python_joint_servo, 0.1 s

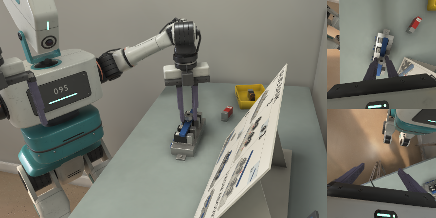R joints 155 40 -116 103 -40 100 -124, 340 -190 193, 0 0 -100, 0 100 0, 128. L joints 121 46 -102 90 112 -101 5, 473 264 85, 0 -1 -100, 62 79 -1, 29. Torso joints 198. Base. Camera 1043 -260 532, -70 53 -47, 64 76 -9
right.servo_j([2.697, 0.693, -2.020, 1.791, -0.704, 1.745, -2.165])
right.gripper.move(0.128)
left.servo_j([2.116, 0.810, -1.774, 1.565, 1.948, -1.766, 0.092])
left.gripper.move(0.029)
torso.move(0.198)
base.move(0.000, 0.000, 0.000)

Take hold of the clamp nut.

left.servo_j([2.071, 0.823, -1.706, 1.574, 1.916, -1.794, -0.418])
left.gripper.move(0.000)
